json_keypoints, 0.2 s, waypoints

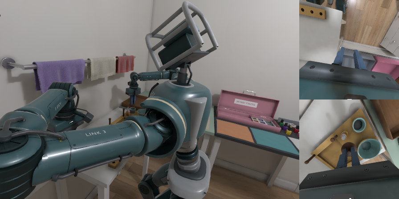R 427 -367 139, 0 1 -100, -41 -91 -1, 13. L 350 270 206, 1 0 -100, 0 100 0, 30. Base. Camera -58 582 586, 32 -88 -36, -92 -38 10
{"right": {"points": [427.3, -368.6, 258.9, 434.2, -352.3, 139.0, 420.7, -382.2, 138.7]}, "left": {"points": [349.2, 270.8, 326.3, 350.4, 295.2, 206.2, 350.5, 245.4, 206.4]}, "base": [0.0, 0.0, 0.000]}

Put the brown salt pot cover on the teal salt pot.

{"right": {"points": [453.0, -429.4, 245.6, 459.4, -415.5, 125.7, 447.2, -441.8, 125.5]}, "left": {"points": [348.9, 271.7, 326.3, 350.3, 294.9, 206.0, 350.3, 245.1, 206.7]}, "base": [-0.6, -0.9, 0.000]}
